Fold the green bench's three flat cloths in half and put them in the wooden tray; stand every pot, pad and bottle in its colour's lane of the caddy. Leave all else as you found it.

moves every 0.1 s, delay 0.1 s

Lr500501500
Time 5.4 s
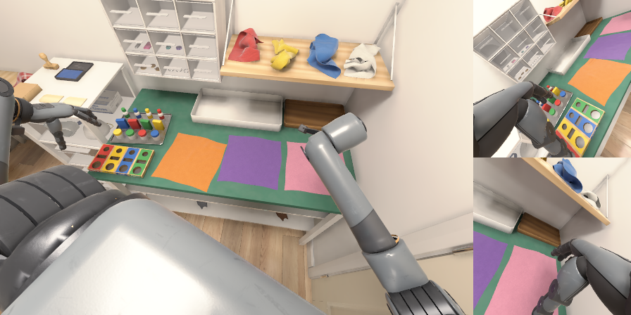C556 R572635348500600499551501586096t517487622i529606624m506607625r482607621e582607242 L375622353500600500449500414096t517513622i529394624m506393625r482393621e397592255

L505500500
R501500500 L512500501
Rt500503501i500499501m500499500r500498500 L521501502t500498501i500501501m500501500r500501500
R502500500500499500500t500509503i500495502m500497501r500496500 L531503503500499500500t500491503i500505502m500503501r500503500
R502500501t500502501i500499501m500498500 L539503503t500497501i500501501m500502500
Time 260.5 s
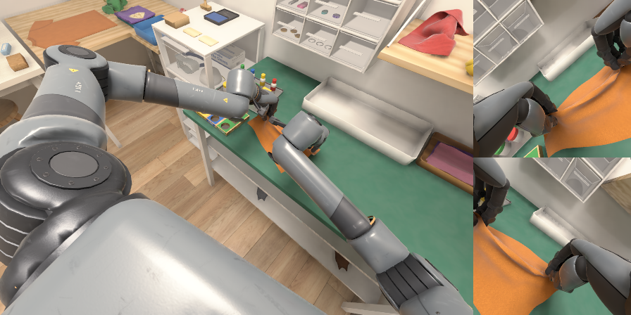C556 R559632352507600507571490569000t515550619i524554624m506556625r487550621e580602252 L527629383507600506426509434000t515457621i524445625m506444624r487451621e426556331

R502469497503498496500 L500470496504498496500
R502478497503498497500 L502478497503498497500
R504488498502498498500 L504488498502498497500
R512501504502499498500 L509501502502499497500
R518512510502499498500 L515511506502499498500
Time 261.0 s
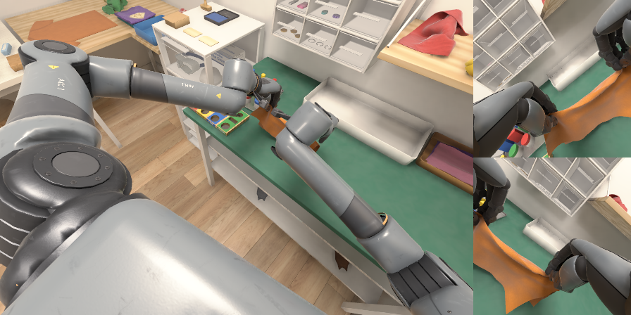C556 R562622352512598513568483571000t515550619i524554624m506556625r487550621e583600252 L529620382513598513429518432000t515457621i524445625m506444624r487451621e423555330

R520518512502499498500 L518517508502499498500e516516506
R520519511502499498500 L518519509502499498500
R518519509502499498500 L517519508502499498500
R516520508502499499500 L516519507502499498500
R516520508502499499500 L515520507
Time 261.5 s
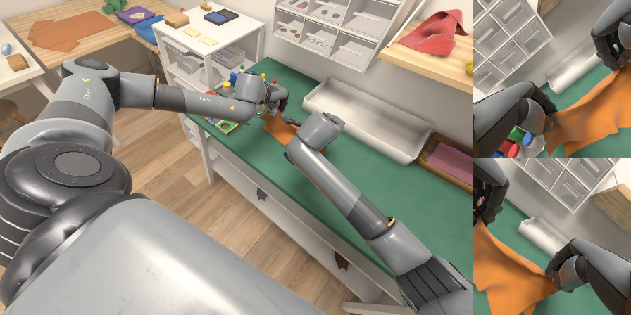C556 R572632358515598516566478571000t515550619i524554624m506556625r487550621e586600250 L539630387516597516431523431000t515457621i524446625m506444624r487451621e432565332

R517519509502499498500 L515520508502499498500
R517517510 L516518509502499498500
R518515510502499499500e504496502 L517516509502499498500
R519514511502499498500e505495503 L519513510502499498500
R520513511502499498500 L519512510502499498500
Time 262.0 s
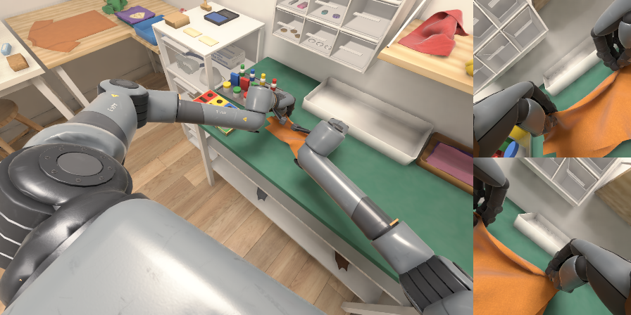C556 R582642363518597519564474572000t515550619i524554624m506556625r487550621e587599250 L548639392519596519433527431000t515457621i524446625m506444624r487451621e443576332

R518510512502499499500 L518509510502499498500
R517508510502499499500 L516508509
R513505508502500499500 L513505507502499499500
R509503506 L509503505
R504501503 L504502503
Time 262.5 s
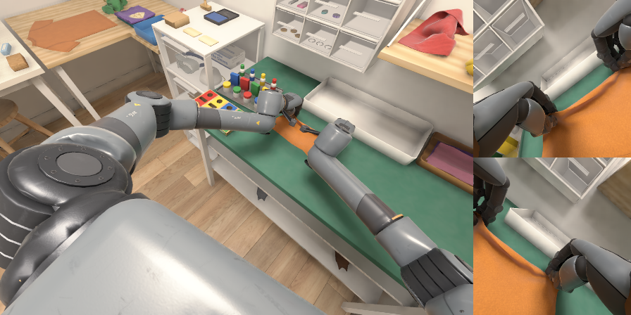C556 R590646369519596522563471572000t515550619i524554624m506556625r487550621e587597253 L556643397520595522434530431000t515457621i524446625m506444624r487451621e452581331

hold
hold
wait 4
L499499499
hold
hold
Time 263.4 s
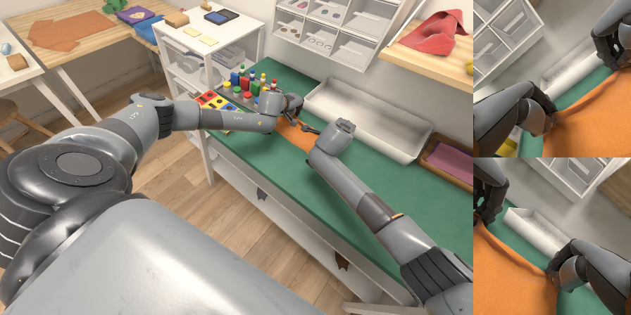C556 R591646369519596522563471572000t515550619i524554624m506556625r487550621e587597253 L556643397520595522434530431000t515457621i524446625m506444624r487451621e453581331

hold
Rt505519490i499485493m500489495 L501500501t506473486i498519491m500510495r500499500
R501499500t503506497i499492496m500494497r500504500 L501501501t504486494i499510495m500505497r500496500
R501499501499499501500t502490503i500501500m500500499r499507500 L502501501499500500500t503503500i500499499m500499499r499492500
R501499501498499502500t501485505i500504501m500502500r499508500 L502501501t502508502i500497500m500498500r499492500
R501500501497500502500t502481505i501507501m500507500r499508500 L502500502498501501500t503514502i501492500m500493500r499491500
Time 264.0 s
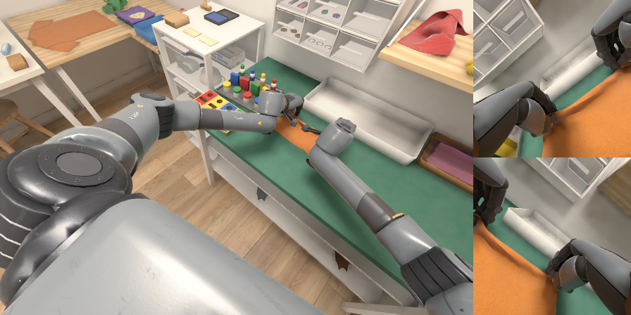C556 R591646369518596521563472572000t516546620i524555624m506556624r487555621e587597253 L557643398520595522435530431000t515458621i524444624m506443624r487445621e454581331

R501500501497500502500t501490503i500504501m500504501r500504500 L502501502t501511502i501494501m500496501r500495500
R501499501497500503500t500493500i500505500m500505500r500505500 L502500502499500501500t500507501i501494501m500495501r500494500
R501499501497500503500t500499500i500502500m500502500r500502500 L502500502498500502500i500497500m500497500
R501499501497500502500t500496500i500504500m500504500r500504500 L503498502498500502500t500502500i500497500m500497500r500496500
R501500501497500502500t500498500i500502500m500502500r500502500 L504498502498500502500t500501500i500499500r500498500
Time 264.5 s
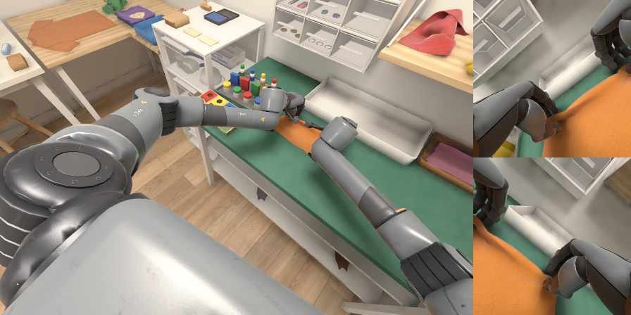C556 R591646369514598516564479574015t517531624i525562625m506562624r486563621e586595255 L558643399518597518433526430018t517471624i525436625m506436625r486436621e457578333

R501500501498500503500t500496500i500504500m500504500r500504500 L503499503498500502500t500502500i500498500m500498500r500498500
R501500501498500502500t500499500i500502500m500501500r500501500 L503499504499500502500t500502500i500498500m500498500r500498500
R501500501497500502500t500496500i500504500m500504500r500504500 L504499504499500502500i500498500m500498500
R500499501497500502500t500498500i500502500m500502500r500502500 L505499504498500501500
R500499500498500502500t500497500i500503500m500503500r500503500 L505500506498500501500e513492503
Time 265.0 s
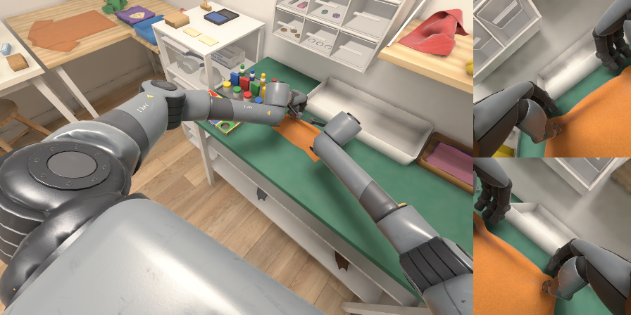C556 R592646370510599510565486575024t517527624i525567625m506567625r486567621e586594257 L560643401515598515432521429023t517473624i525433625m506433625r486433621e461575334

R500499500498500502500 L507499507499500501500
R501499500497500503500t500498500i500502500m500502500r500502500 L507499507499500501500
L507500506499500501500
R500500500498500501500 L506499506
L504499504500500501500
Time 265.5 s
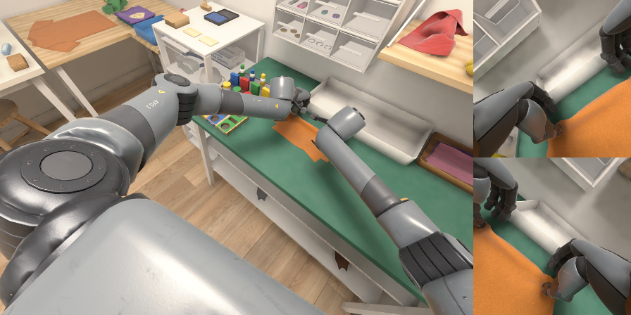C556 R592646370506600506566491575029t517524624i526570625m506570625r485570621e585593258 L563643404513598513432518429024t517473624i525433625m506433625r486433621e469572334

R500499500 L502499502
hold
hold
hold
R500500500500500501500t500499500i500501500m500501500 L501500500499499501500t500499500i500501500m500501500r500501500
Rt500498500i500502500m500502500r500502500 L502501501t500497500i500503500m500503500r500503500
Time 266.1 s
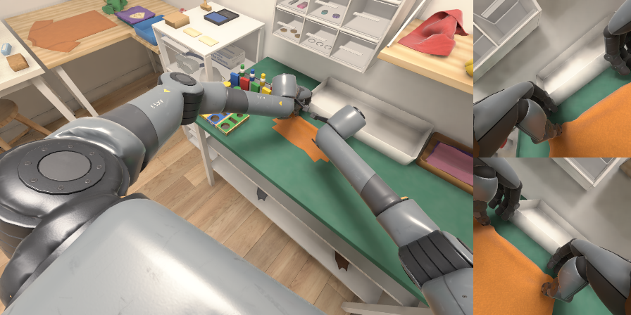C556 R592645370505600506566492575029t517524624i526570625m506570625r485570621e585592259 L564643405512598512432517429024t517473624i525433625m506433625r486433621e471572334

R501501501499501501500 L503502502498500502500t500494499i500503500m500502500r501506500
R501502501t500498500 L502503503496500504500t500498500m500502500r500502500
R500503501499500501500t500498500i500501500m500501500r500501500 L502503503496500504500t500496499i500503499r500505500
R500504500498500502500i500501500m500501500r500501500 L501505500497500504500t501491497i500506498m500503499r500504500
R500504501498500502500i500501500m500501500 L501506500497500503500t501486496i499508498m500503499r500504500
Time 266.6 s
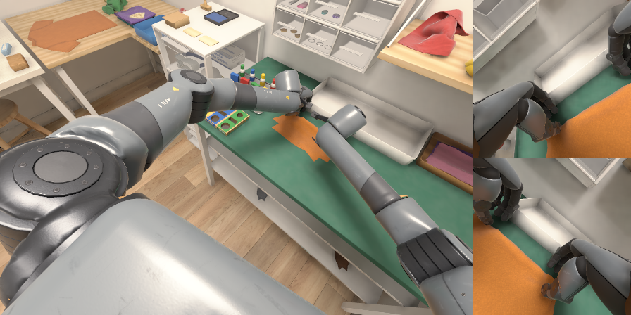C556 R592647370503600504566495575034t517522624i526572625m506572625r485572621e584592260 L565644406507600507432510428014t517468623i525438624m506437624r486439621e477570334

R501504501 L501506500498500502500t500503501i500498501m500499501r500497500
R501502501 L500506500
Lm500496501
Li500499500
Lm500496501
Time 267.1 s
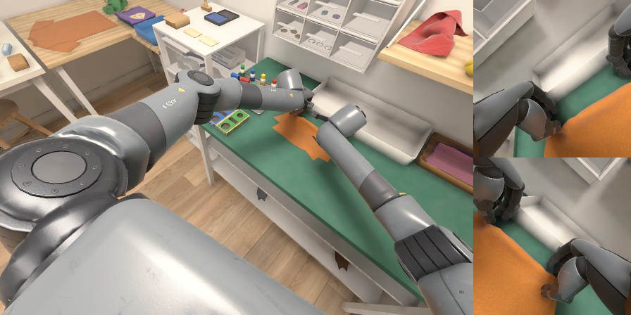C556 R592647371502600503566497575035t517521624i526573625m506573625r485573621e584592261 L566645407506600506432508427014t517468623i525437625m506439624r486437621e479570334

hold
hold
R501502502 Lm500496500
R502503502
hold
Lm500496501
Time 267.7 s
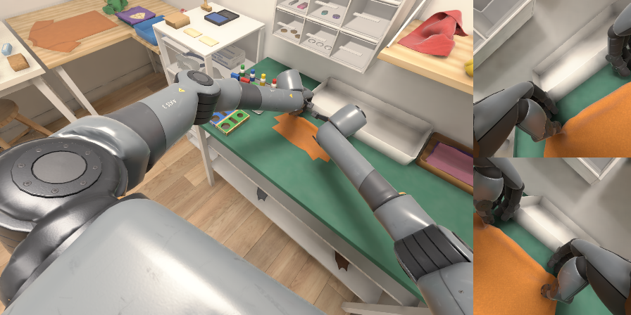C556 R593648371502600502566497575035t517521624i526573625m506573625r485573621e584591261 L566645407506600507432509427015t517469623i525438624m506438624r486437621e479570334

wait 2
R500502501
R500503501 L500504499
R501504501
R501504501
R500504501
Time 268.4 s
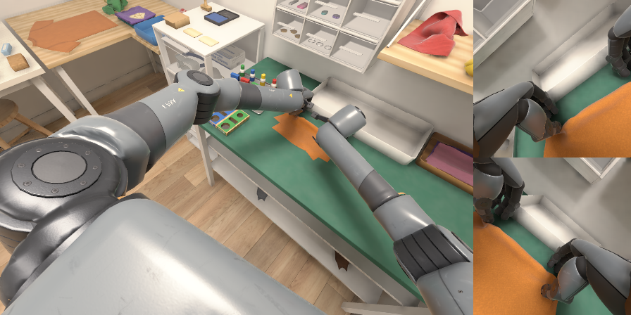C556 R592649371502600503566497575035t517521624i526573625m506573625r485573621e583592261 L565645407506600506432508427016t517469623i525438624m506436625r486437621e479570334

Lm500498500
R501505501 L500504500498500501500m500499500
Rt501499500
hold
Lm500500501
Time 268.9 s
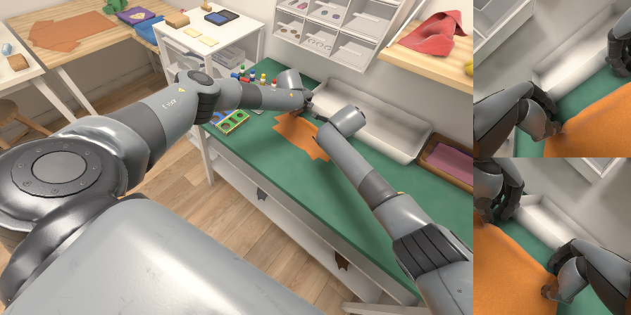C556 R592649371502600503566497575036t516520624i526573625m506573625r485573621e583591262 L565645407506600506432508427016t517469623i525438624m506436625r486437621e479570334

Rt501500500
R500504500
hold
Lm500500499
L500503500
Rt502500500 L500500499
L499497498
L497493497500501500500
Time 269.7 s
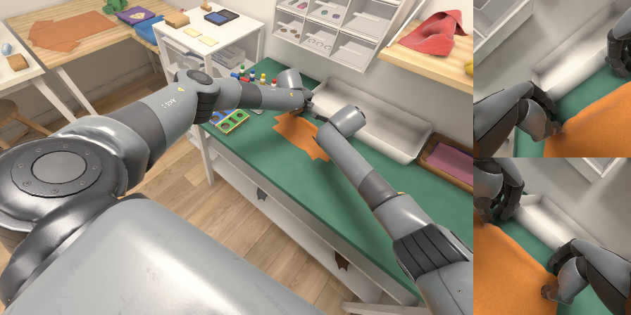C556 R592649371502600502566497575036t516520623i526573625m506573625r485573621e583591261 L565644406505600505432507427015t517469623i525438624m506437624r486437621e478569334

R500504500500500500500 L494493496
L491497492499500501500m500501500
R500503500 L490500491
L491501492499500501500
Rt502501501 L493504493
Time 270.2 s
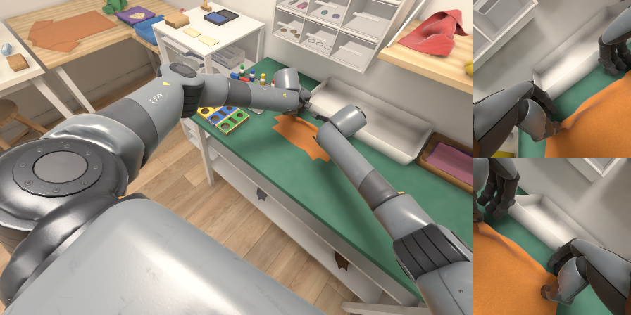C556 R592649371501600502566498575036t517520623i526573625m506573625r485573621e583591261 L560642402504600504431506427015t517469623i525438624m506437624r486437621e469568336

L496508495
L497510498
L499510499
Rt501501500 L500507500
hold
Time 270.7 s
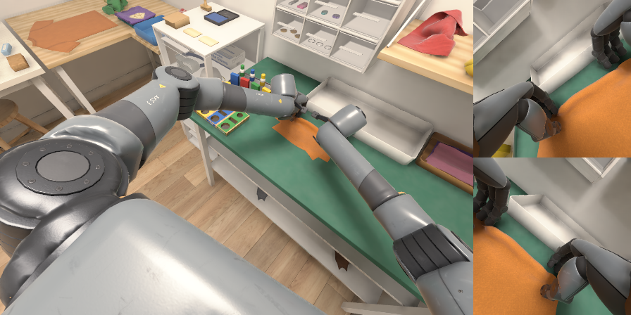C556 R592649371501600502566498575036t517520624i526573625m506573625r485573621e583591261 L559646400504600504431506428015t517469623i525437624m506438624r486437621e468570336

hold
Lm500498501
hold
L500502501
hold
Lm500498501
Rt502501499
hold
Lm500497501
L501502501i500499501
R500504501t501502500 L501503501
hold
Rt501502501 L500503500
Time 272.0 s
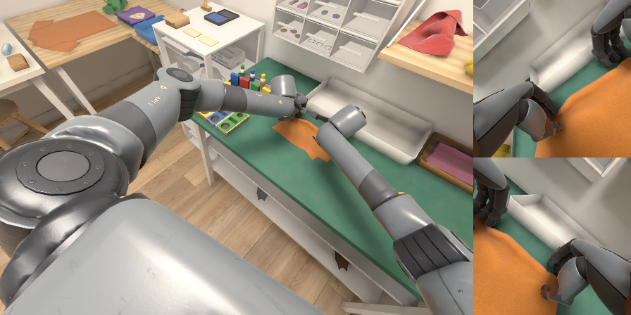C556 R592649371501600502566497575036t517520623i526573625m506573625r485573621e583591262 L559647401504600504431506428015t517469623i525437625m506438624r486437621e469570336

Li500500499m500497501
R500504500 L501503501i500501499
R500504500 L501504501
hold
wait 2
L500504500502500498500t499500500
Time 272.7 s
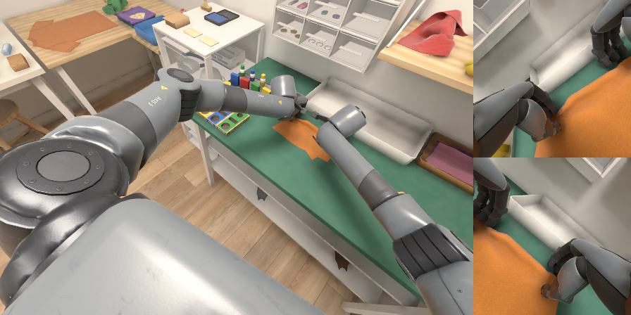C556 R592649371501600502566497575035t517521624i526573625m506573625r485573621e583591262 L559647401504600504431506427015t517469623i525437624m506438624r486437621e469570336

L499504500507500493500m500496502
L499504499507500492500
L499505500504500496500
hold
Rt502500500 L500505501m500499500
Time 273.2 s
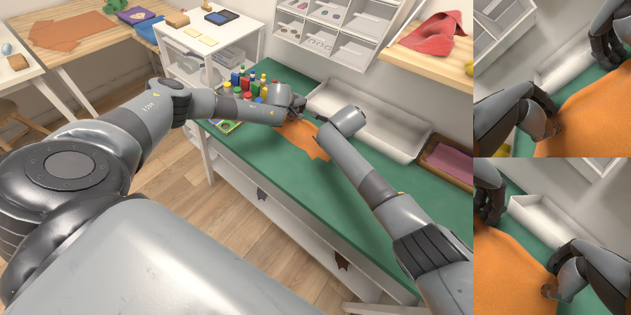C556 R592649371501600502566497575035t517521624i526573625m506573625r485573621e583591262 L559646401512598513432517428017t516470623i525437624m506435626r486437621e463575335

L500504501m500500499
hold
Lt501500501m500501500
Rt501500499 Lm500502500
hold
Rt501501500i500499500m500499500r500499500 L499505500
R501503501 L498506498
